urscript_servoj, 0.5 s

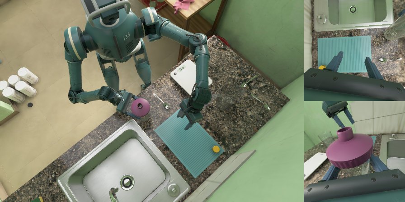R joints 40 21 -38 120 -138 57 10, 494 32 1054, 59 76 -27, 79 -61 -1, 78. L joints 110 33 -97 56 -64 83 -58, 624 214 1102, 20 -35 -91, -97 -17 -15, 64. Torso joints 363. Base. Camera 819 43 2074, -33 5 -94, 27 96 -4
servoj([0.6994, 0.3674, -0.6604, 2.0968, -2.4135, 0.9996, 0.1761]) # right
rq_move(74) # right
servoj([1.9129, 0.5839, -1.7004, 0.9829, -1.1178, 1.4411, -1.0129]) # left
rq_move(107) # left
set_torso([0.363])
set_base([0.000, 0.000, 0.0000])

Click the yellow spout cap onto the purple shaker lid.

rq_move(106) # right
servoj([1.7991, 0.7487, -1.7672, 1.0400, -1.2776, 0.9624, -0.3787]) # left
set_base([0.000, 0.000, 0.0004])
